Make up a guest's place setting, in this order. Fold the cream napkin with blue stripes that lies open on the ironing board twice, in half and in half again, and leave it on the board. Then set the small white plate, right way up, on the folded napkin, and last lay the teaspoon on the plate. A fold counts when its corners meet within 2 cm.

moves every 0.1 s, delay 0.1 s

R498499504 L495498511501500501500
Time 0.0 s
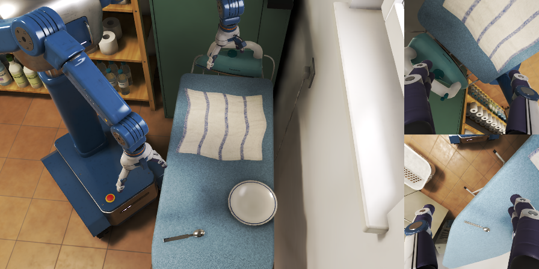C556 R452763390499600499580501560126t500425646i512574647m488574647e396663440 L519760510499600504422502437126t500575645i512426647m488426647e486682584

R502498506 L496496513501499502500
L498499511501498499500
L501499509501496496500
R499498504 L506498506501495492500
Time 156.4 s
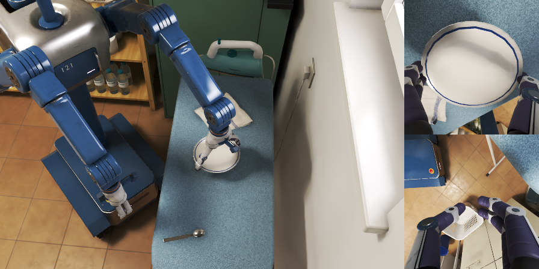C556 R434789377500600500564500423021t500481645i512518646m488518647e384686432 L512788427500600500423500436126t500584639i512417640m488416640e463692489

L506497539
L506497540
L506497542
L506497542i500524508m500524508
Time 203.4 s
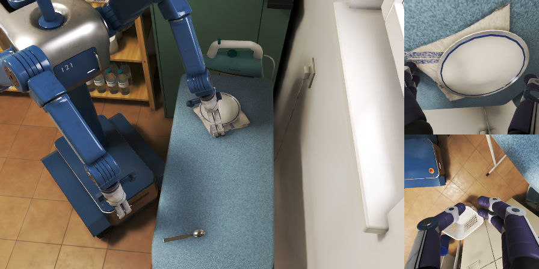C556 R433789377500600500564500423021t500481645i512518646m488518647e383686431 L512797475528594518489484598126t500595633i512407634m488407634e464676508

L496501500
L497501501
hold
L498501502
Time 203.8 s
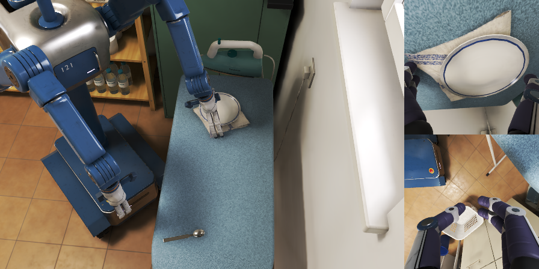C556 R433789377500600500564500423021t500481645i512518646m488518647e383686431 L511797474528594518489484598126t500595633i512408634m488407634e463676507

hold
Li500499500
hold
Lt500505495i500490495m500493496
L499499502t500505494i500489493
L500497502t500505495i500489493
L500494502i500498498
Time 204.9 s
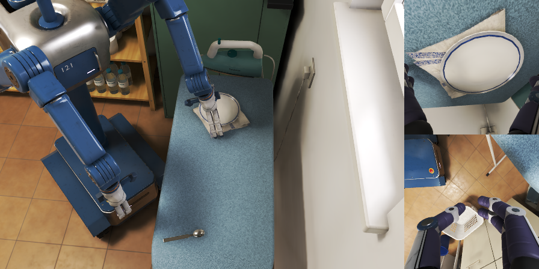C556 R433789377500600500564500423021t500481645i512518646m488518647e383686431 L511794475528594519491483598126t500600628i512399630m488400630e462675509

L501495506500511504500
L501497506500514505500
L501499507500515505500
L501500507500516505500
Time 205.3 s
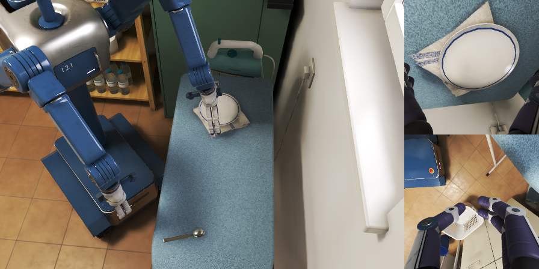C556 R433789377500600500564500423021t500481645i512518646m488518647e383686431 L512791476525596514507483598126t500600628i512400630m488400630e464673515

L501500507500516505500
L501500507500516505500
L501501508500517505500
L501501508500517505500
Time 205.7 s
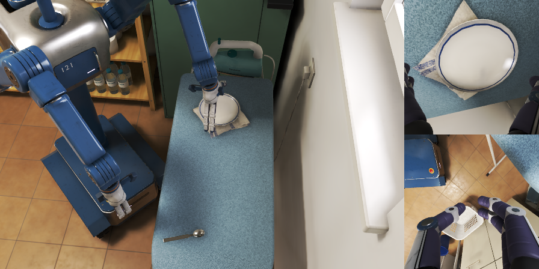C556 R433789377500600500564500423021t500481645i512518646m488518647e383686431 L513792478519598508536486592126t500600628i512400630m488400630e470674525

L501500508500516505500
L501500507500516505500
L501500507500516506500
L501500508500516506500
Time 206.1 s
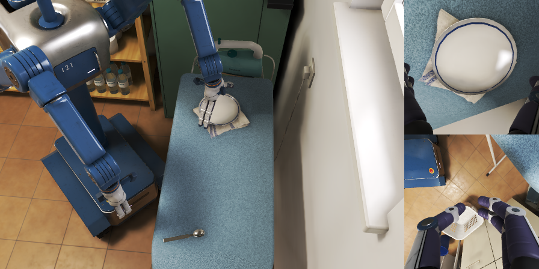C556 R433789377500600500564500423021t500481645i512518646m488518647e383686431 L513792479512599503559490580126t500600628i512400630m488400630e474676531

L500501508500516505500
L500501508500516505500
L500500508500515505500
L500500507500513504500
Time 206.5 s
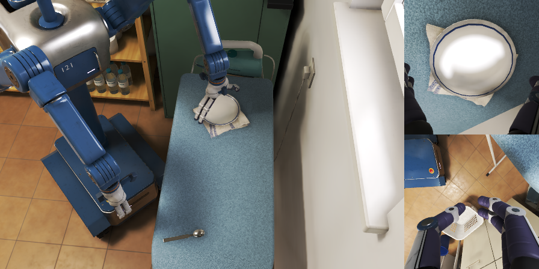C556 R433789377500600500564500423021t500481645i512518646m488518647e383686431 L514793481504600501577496563126t500600628i512400630m488400630e478679536

L500500506500509503500
L500499505500506502500
L499499505500503501500
hold
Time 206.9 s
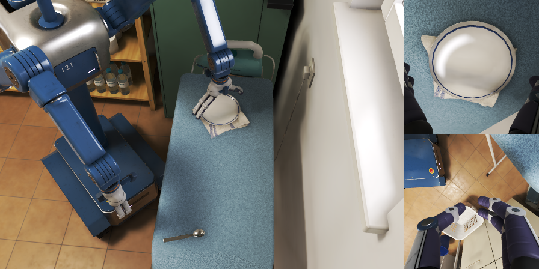C556 R433789377500600500564500423021t500481645i512518646m488518647e383686431 L514793482500600500585500552126t500600628i512400630m488400630e479680538

hold
L499500504t500498502i500503502m500502501
L499501504t500495504i500506503m500505502
L499503504t500495504i500506503m500505502
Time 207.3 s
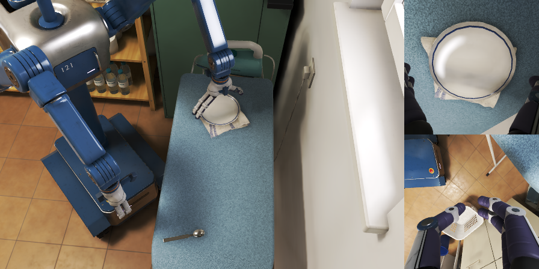C556 R433789377500600500564500423021t500481645i512518646m488518647e383686431 L514794482500600500585500552126t500598629i512403632m488402631e479680537

L500505505t500495504i500505503m500505503
L500508505t500493505i500504503m500503503
L500509505t500500501i500501501m500501501
L499507505500500501500t500500501
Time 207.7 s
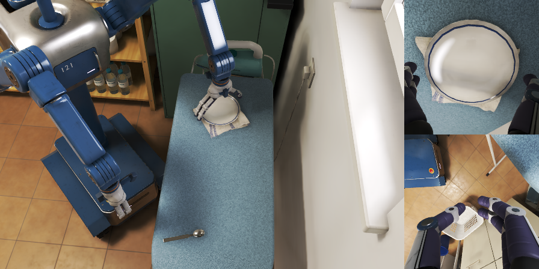C556 R433789377500600500564500423021t500481645i512518646m488518647e383686431 L514797482500600500585500552126t500592634i512408635m488407635e480682536

L499506505t500501499i500499499
L499504505
L499502505
hold
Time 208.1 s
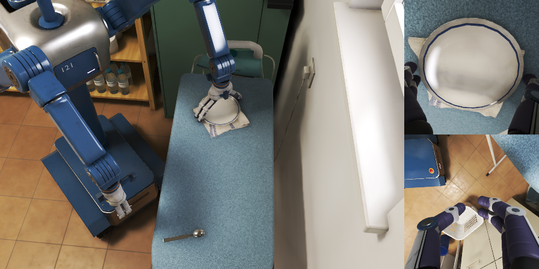C556 R433789377500600500564500423021t500481645i512518646m488518647e383686431 L514800482499600499585501552126t500593633i512408635m488407635e482683536

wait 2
Lt500489508i500512508m500510507
Lm500511507
Lt500489508i500513509m500512508
Lt500499501i500502501m500504502
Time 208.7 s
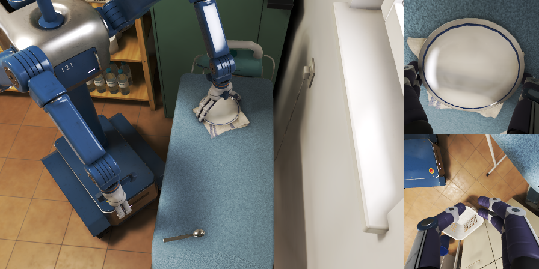C556 R433789377500600500564500423021t500481645i512518646m488518647e383686431 L514800482499600499585501552126t500587638i512414639m488413639e482683535

Lt500492504i500507503m500509504
Lt500484507i500513506m500515507
Lt500482508i500515506m500517507
hold
Li500514506m500516507
hold
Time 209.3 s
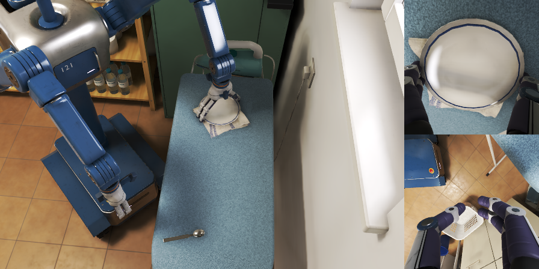C556 R433789377500600500564500423021t500481645i512518646m488518647e383686431 L514799482499600499585501552126t500586639i512416640m488415640e482683536

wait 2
L499499505
L499497504
L500496504
L500493504
L499491503
L499490502
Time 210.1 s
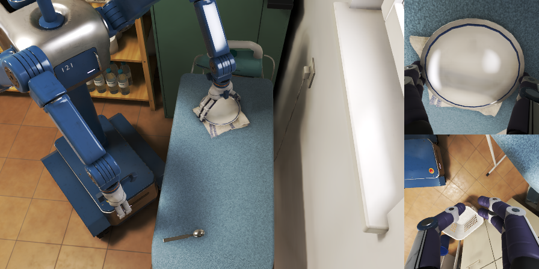C556 R433789377500600500564500423021t500481645i512518646m488518647e383686431 L515798482499600499585501552126t500586639i512416640m488415640e481682536

L500490501
L500493499t500488505i500509504m500511505
L502496497t500488505i500509504m500509504
L502499496t500508498i500495499m500494498
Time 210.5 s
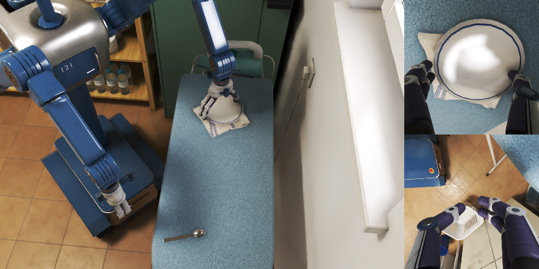C556 R433789377500600500564500423021t500481645i512518646m488518647e383686431 L515795480499600500585501552126t500572645i512427645m488428646e480681535

L501500495t500509497
Lt500510496
L499499502t500505497
Lt500502499
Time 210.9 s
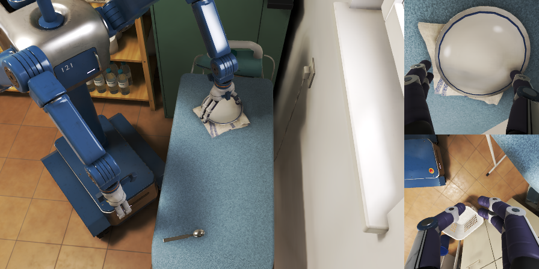C556 R433789377500600500564500423021t500481645i512518646m488518647e383686431 L516795477499600500585501552126t500579643i512423645m488423644e479681531

R498499503 L499499504m500499500
R498499502 L499498503t500512492i500487491m500487492
L498497503
L499495504i500489493
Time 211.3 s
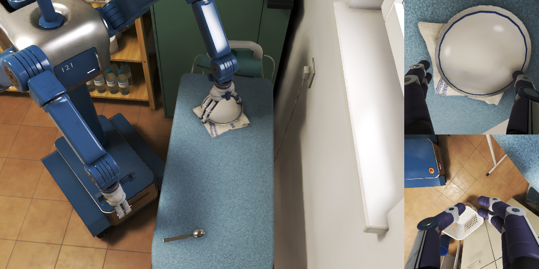C556 R433789377500600500564500423021t500481645i512518646m488518647e383686431 L516794477499600499585501552126t500585640i512418641m488417641e478681530

L499494505500498500500
L500494505500495500500t500501499
L500494505500492500500
L499495505500488500500
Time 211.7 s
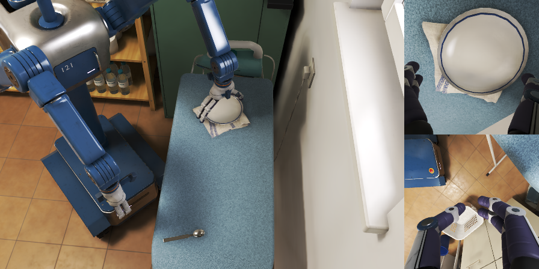C556 R433789377500600500564500423021t500481645i512518646m488518647e383686431 L516793477499600499584501555126t500591635i512410636m488410637e478680532

L499497506501485500500
L500499507501484500500
L500499507500483500500
L500499507500482500500
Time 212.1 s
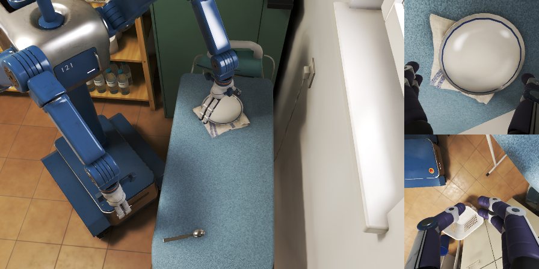C556 R433789377500600500564500423021t500481645i512518646m488518647e383686431 L516792478499600499569501572126t500591635i512410636m488410636e478680534

L500499507500482500500
L500499507500483499500
L499499507501483499500
L499499507501482500500
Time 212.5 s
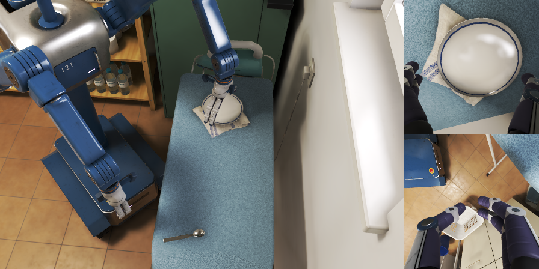C556 R433789377500600500564500423021t500481645i512518646m488518647e383686431 L516792480500600499548501588126t500591635i512410636m488410636e479680535

L500499507500483500500
L500499507500483500500
L500499507500483500500
L500499507500482500500
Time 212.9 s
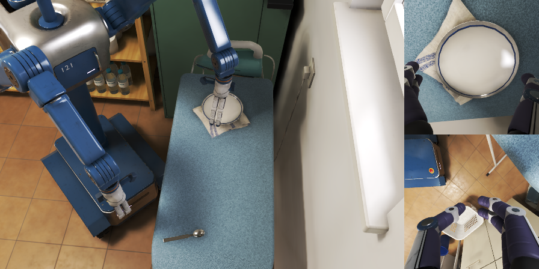C556 R433789377500600500564500423021t500481645i512518646m488518647e383686431 L517792481500600499524501597126t500591635i512410636m488410636e479681537

L499499507500482500500
L499499507501483500500
L500499507501483500500
L500499507500484500500
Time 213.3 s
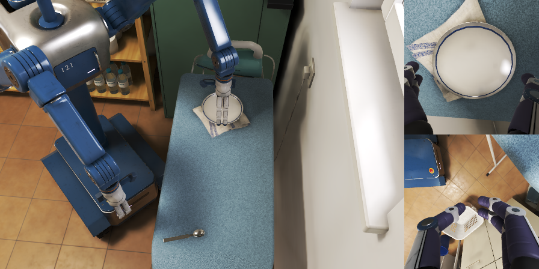C556 R433789377500600500564500423021t500481645i512518646m488518647e383686431 L517792482500600499501501600126t500591635i512410636m488410636e480681538

L499499507500487500500
L499499506500490500500
L499499505500493500500
hold
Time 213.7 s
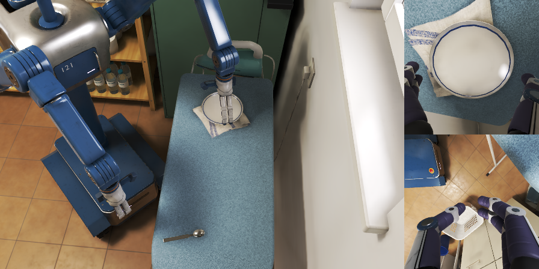C556 R433789377500600500564500423021t500481645i512518646m488518647e383686431 L517792483500600499480501598126t500591635i512410636m488410636e480681540

hold
L498500505
L498502505
L498505504
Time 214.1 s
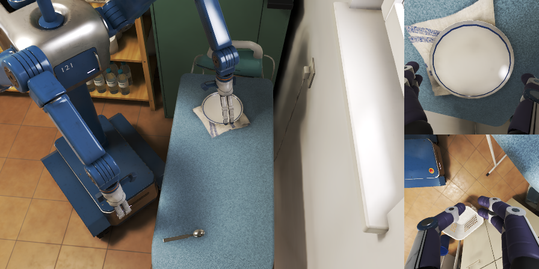C556 R433789377500600500564500423021t500481645i512518646m488518647e383686431 L517793483500600499479501598126t500591635i512410636m488410636e481682540

L498508504
L499509503
L499509502
L500506499
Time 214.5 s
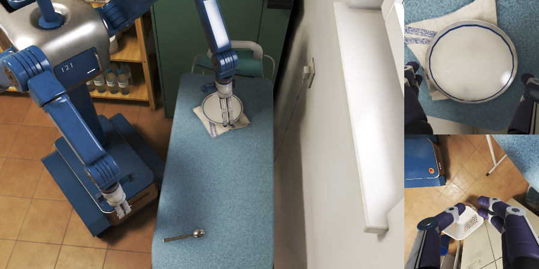C556 R433789377500600500564500423021t500481645i512518646m488518647e383686431 L517796483500600499479501598126t500591635i512410636m488410636e481683538

L500504497
L501501495
L501500493
L501499492
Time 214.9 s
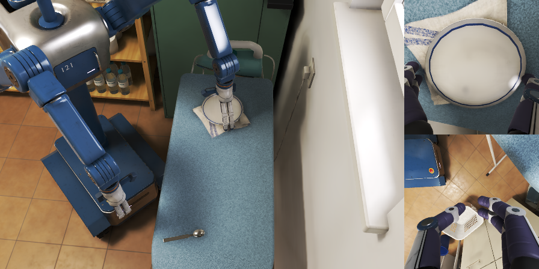C556 R433789377500600500564500423021t500481645i512518646m488518647e383686431 L518798479500600499479501598126t500592634i512410636m488410636e481683531

L502499492t500499501
L502499493
L502498493
L501499493
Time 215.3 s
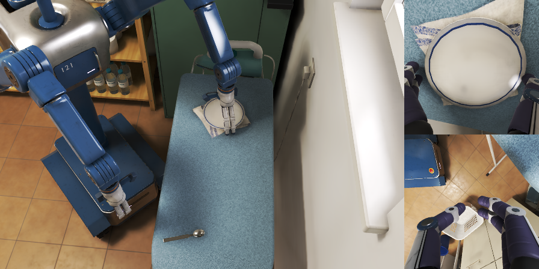C556 R433789377500600500564500423021t500481645i512518646m488518647e383686431 L519798474500600499479501598126t500592635i512410636m488410636e480684525

L501499494
L500499497
L500499500
Lt500498501
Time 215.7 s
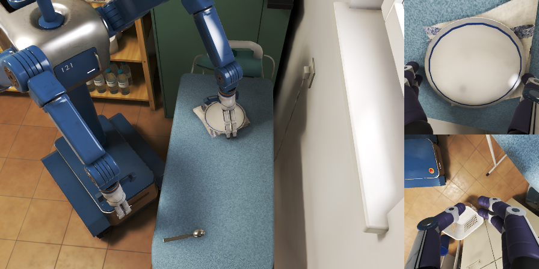C556 R433789377500600500564500423021t500481645i512518646m488518647e383686431 L520798471500600499479501598126t500592635i512410636m488410636e479684522

hold
hold
hold
L500499501
L501499498
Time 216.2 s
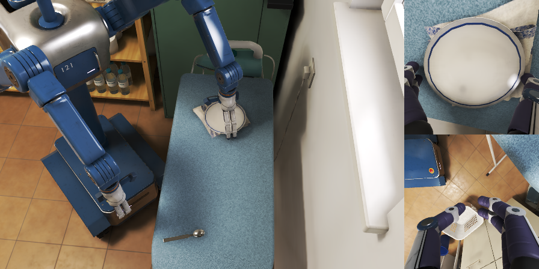C556 R433789377500600500564500423021t500481645i512518646m488518647e383686431 L520798471500600499479501598126t500591635i512410636m488410636e479684521

L501499496t500500501
L501499493
L501499492
L501499493
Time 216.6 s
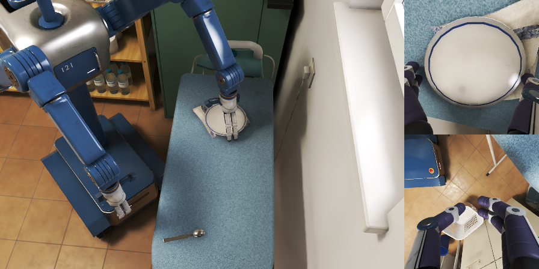C556 R433789377500600500564500423021t500481645i512518646m488518647e383686431 L521798468500600499479501598126t500592635i512410636m488410636e478685518

L502499493
L502499493
L502499492
L501499493t500498500
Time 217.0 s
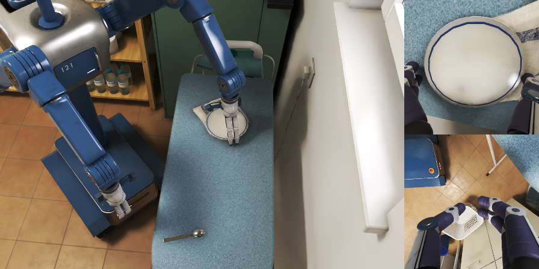C556 R433789377500600500564500423021t500481645i512518646m488518647e383686431 L522798463500600499479501598126t500591636i512410636m488410636e477686513

L501499495
L501499497
L500497500
L499495503
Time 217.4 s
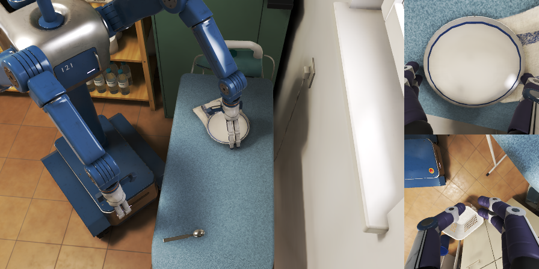C556 R433789377500600500564500423021t500481645i512518646m488518647e383686431 L522798460500600499479501598126t500590635i512410636m488410636e477687510

L499493504
L497491505499499499500t500501500
L494491506498499499500
L492491506497500499500
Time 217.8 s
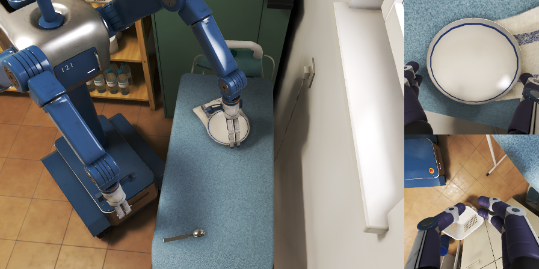C556 R433789377500600500564500423021t500481645i512518646m488518647e383686431 L522795460500600498478502598126t500590635i512410636m488410636e476684513

L488493507497500499500
L485494507496500499500
L484495507495500499500
L485495508494499499500
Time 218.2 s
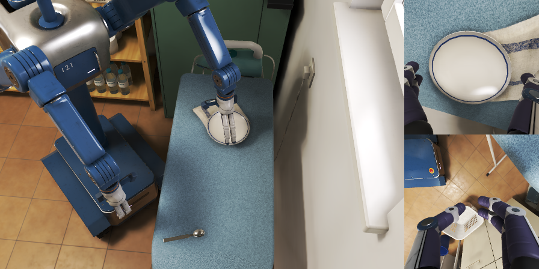C556 R433789377500600500564500423021t500481645i512518646m488518647e383686431 L516793462502600492479508597126t500591635i512410636m488410636e474680519

L486496508495499499500
L487497508496500499500
L490497507497500499500
L493497505498500499500
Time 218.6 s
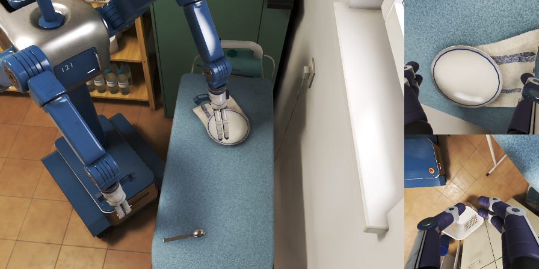C556 R433789377500600500564500423021t500481645i512518646m488518647e383686431 L511792464503599485478515596126t500591635i512410636m488410636e473677524

hold
L499499504
hold
hold
L498500502
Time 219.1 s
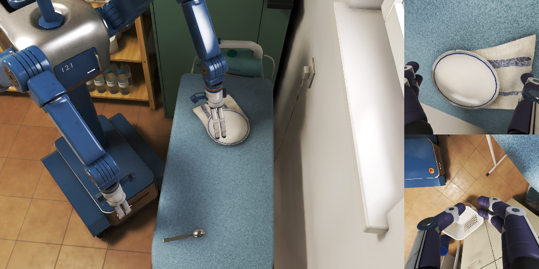C556 R433789377500600500564500423021t500481645i512518646m488518647e383686431 L510791464504598483479517596126t500591635i512410636m488410636e473676526

L496501500
L494502499
L493504499
L495506501
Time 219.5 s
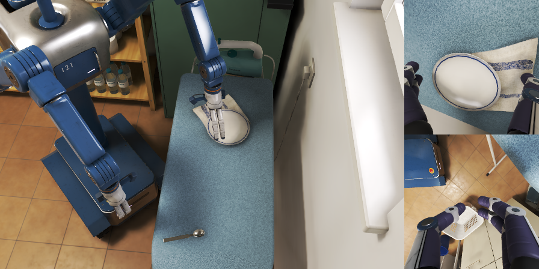C556 R433789377500600500564500423021t500481645i512518646m488518647e383686431 L508792463504598483479517596126t500591635i512410636m488410636e472676524

L498506502
L500505504
L500503504
L498501503
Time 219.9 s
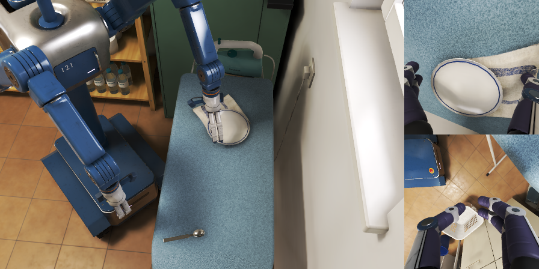C556 R433789377500600500564500423021t500481645i512518646m488518647e383686431 L507795462504599483479517596126t500591635i512410636m488410636e472677521

L497500502
L495499502
L494499502
L494499501
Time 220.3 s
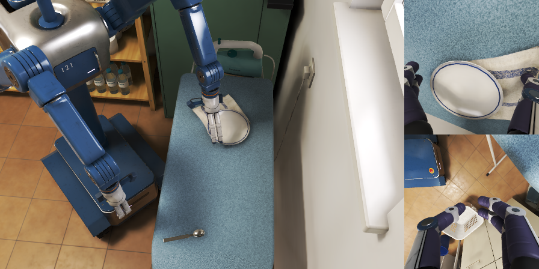C556 R433789377500600500564500423021t500481645i512518646m488518647e383686431 L506796461504599483479517596126t500591635i512410636m488410636e471676520

L495499501
L496499501
L497499502
L498499503
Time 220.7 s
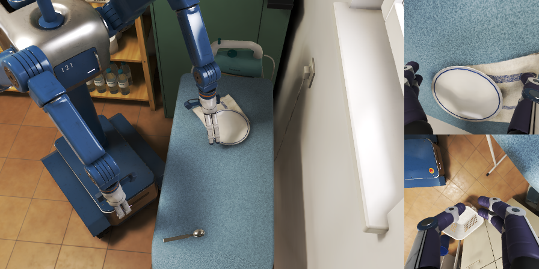C556 R433789377500600500564500423021t500481645i512518646m488518647e383686431 L504796460504599483479517596126t500591635i512410636m488410636e469676518

hold
hold
L500496503
L500494503
L502492504
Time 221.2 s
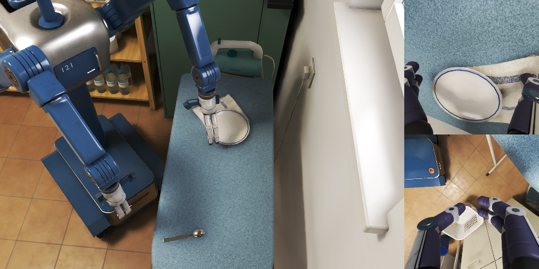C556 R433789377500600500564500423021t500481645i512518646m488518647e383686431 L504795460504599483479517596126t500591635i512410636m488410636e469675519

L504492506
L507495507
L509499507
L507502506
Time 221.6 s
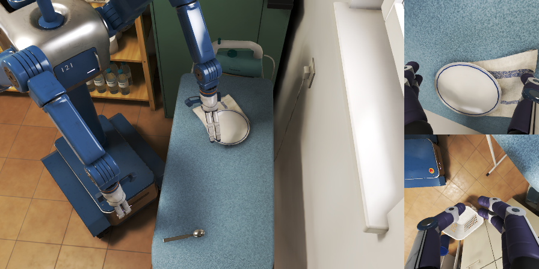C556 R433789377500600500564500423021t500481645i512518646m488518647e383686431 L506793461504598483479517596126t500591635i512410636m488410636e471675522

L503505505
L501506504
L500505504
L500505504
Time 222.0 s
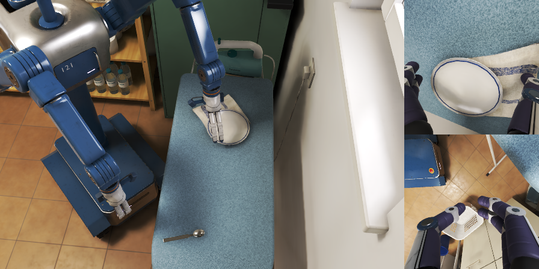C556 R433789377500600500564500423021t500481645i512518646m488518647e383686431 L508795462504599483479517596126t500591635i512410636m488410636e472677521

L499503503
L498501503
L497500502
L496500502
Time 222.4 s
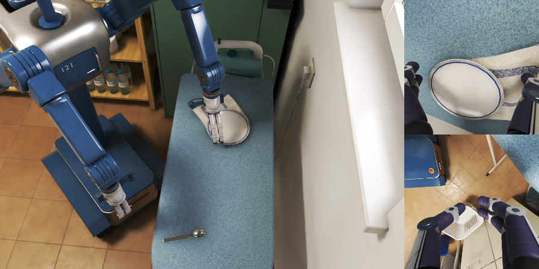C556 R433789377500600500564500423021t500481645i512518646m488518647e383686431 L507797462504599484479517596126t500591635i512410636m488410636e472677520

L495500501
L494499501
L493499500
L495499501
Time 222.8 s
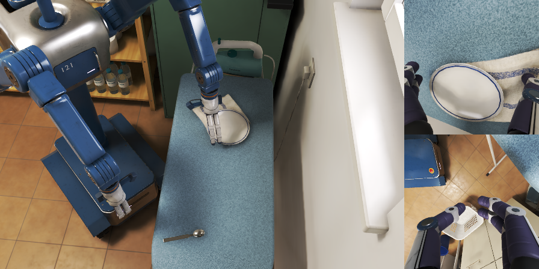C556 R433789377500600500564500423021t500481645i512518646m488518647e383686431 L505797461504599484479517596126t500592635i512410636m488410636e470677518

L496499502
L498500502499499500500
Lt500498501
hold
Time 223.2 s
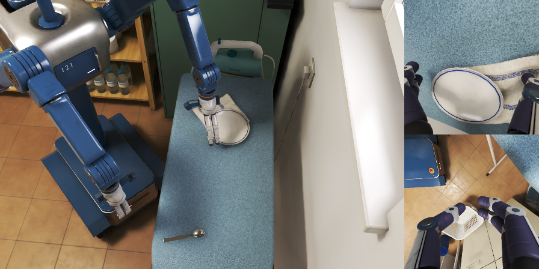C556 R433789377500600500564500423021t500481645i512518646m488518647e383686431 L504797460504599483479517596126t500592634i512410636m488410636e470676518

hold
L499499503
L498499502
L497500502
L497500501
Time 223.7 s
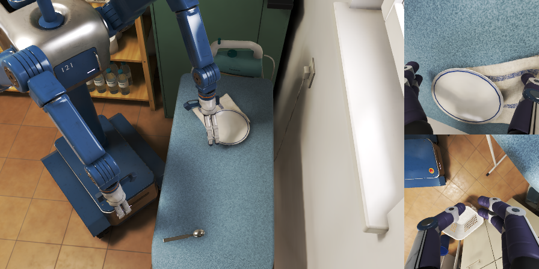C556 R433789377500600500564500423021t500481645i512518646m488518647e383686431 L504797460504599483479517596126t500591635i512410636m488410636e469676517

L496499500
L494500500
L494500500
L494499500
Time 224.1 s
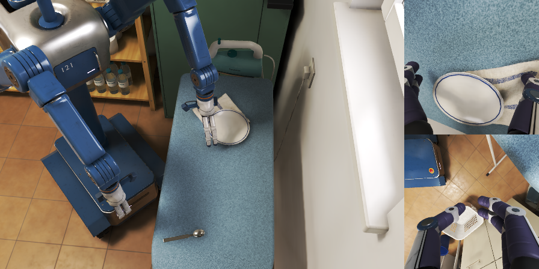C556 R433789377500600500564500423021t500481645i512518646m488518647e383686431 L502797459504599483478517596126t500591635i512410636m488410636e467675515

L495500500
L496500501t500498502
L497499501
L497499502
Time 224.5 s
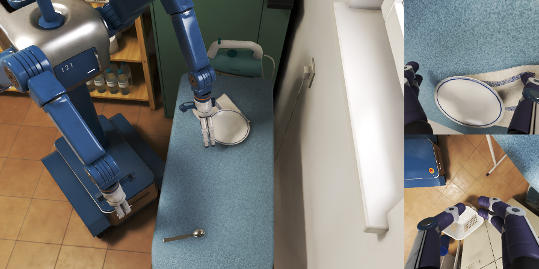C556 R433789377500600500564500423021t500481645i512518646m488518647e383686431 L500796458504599484479517596126t500591635i512410636m488410636e466675513

L498500502t500498501
hold
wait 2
L500499502t500499501
L500497502
